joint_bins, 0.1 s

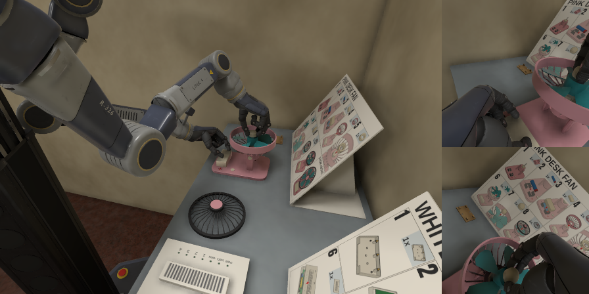R joints -51 35 5 67 -32 -79 53, 492 125 143, 0 1 -100, 99 -12 0, 16, tips 14 30 124, 24 61 125, 6 62 124, -10 42 56, -22 42 51. L joints 21 -28 -10 96 24 -14 26, 409 183 46, 52 -49 -70, -70 -71 -2, 19, tips 19 -23 124, 17 -71 125, 6 -44 73, -9 -40 64, -21 -40 58. Torso joints 684. Base. Camera 263 -472 490, 17 83 -54, 97 -22 -3

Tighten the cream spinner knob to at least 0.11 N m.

126 135 130 116 121 119 149 3 127 122 130 128 131 129 128 131 129 128 128 128 128 128 128 128 128 128 128 128 128 128 63 128 128 128 128 128 128 128 128 128 128 128 128 128 128 128 128 128 128 128
